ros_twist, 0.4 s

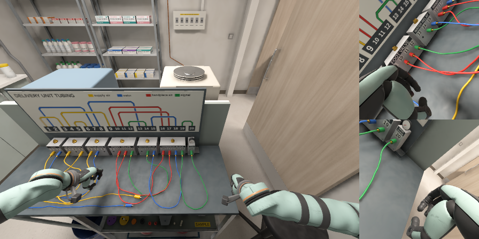R 329 -218 73, 0 0 -100, 98 -18 0, 6, tips 15 26 90, 15 53 91, 5 36 62. L 359 356 70, -1 -1 -100, -97 24 1, 6, tips 14 -26 90, 15 -54 92, 5 -37 62. Base. Head 0 38. Camera 92 0 642, 77 0 -64, 0 -100 0

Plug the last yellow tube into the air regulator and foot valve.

right_twist: {linear: {x: -0.001, y: -0.005, z: 0.000}, angular: {x: 0.01, y: 0.00, z: -0.02}}
right_gripper: {position: 0.006}
right_thumb: {thumb_x: 0.000, thumb_y: 0.000, thumb_z: 0.000}
right_index: {index_x: 0.000, index_y: 0.000, index_z: 0.000}
right_middle: {middle_x: 0.000, middle_y: 0.000, middle_z: 0.000}
left_twist: {linear: {x: 0.000, y: -0.005, z: 0.002}, angular: {x: 0.01, y: 0.00, z: 0.00}}
left_gripper: {position: 0.006}
left_thumb: {thumb_x: 0.000, thumb_y: 0.000, thumb_z: 0.000}
left_index: {index_x: 0.000, index_y: 0.000, index_z: 0.000}
left_middle: {middle_x: 0.000, middle_y: 0.000, middle_z: 0.000}
cmd_vel: {linear: {x: 0.000, y: 0.096}, angular: {z: 0.000}}
head: {pan: 0.00, tilt: 0.00}
